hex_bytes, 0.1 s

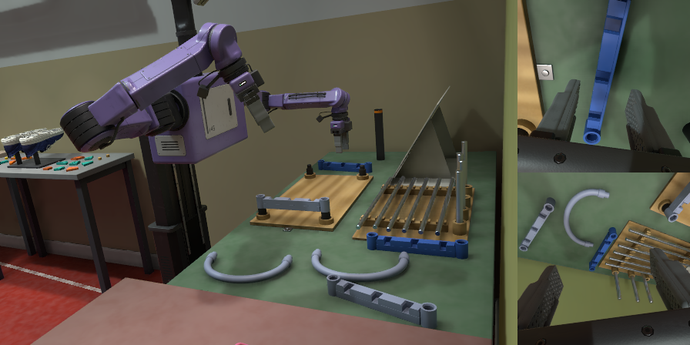R -10 174 1053, 38 92 6, -13 -1 99, 94. L 297 458 1852, 0 100 0, 58 0 82, 50. Base. Camera 543, -3 27 96, 99 12 0

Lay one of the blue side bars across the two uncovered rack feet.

8008008008008008000007EE80388D80080080076B800800800
